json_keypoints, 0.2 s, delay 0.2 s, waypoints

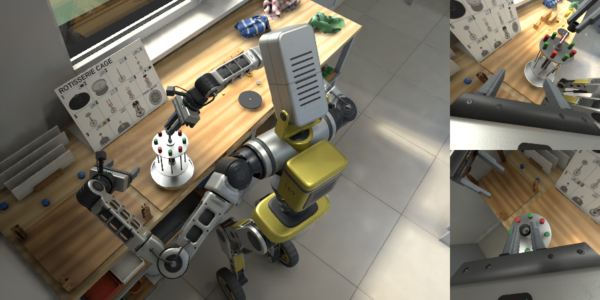R 338 273 300, 16 59 -79, 97 -26 0, 21. L 312 461 252, 53 -62 -57, -76 -65 0, 80. Base. Camera -369 621 1276, 44 -38 -81, -57 -82 7
{"right": {"points": [319.0, 201.8, 394.6, 318.3, 278.5, 300.0, 358.3, 267.9, 300.1]}, "left": {"points": [248.7, 535.9, 321.1, 274.2, 428.8, 252.0, 350.5, 493.4, 252.4]}, "base": [0.0, 0.0, 0.000]}

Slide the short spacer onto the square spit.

{"right": {"points": [319.5, 200.8, 373.9, 329.7, 274.6, 279.4, 349.4, 269.0, 279.3]}, "left": {"points": [249.1, 536.2, 321.1, 274.1, 428.9, 252.1, 350.7, 493.1, 252.4]}}
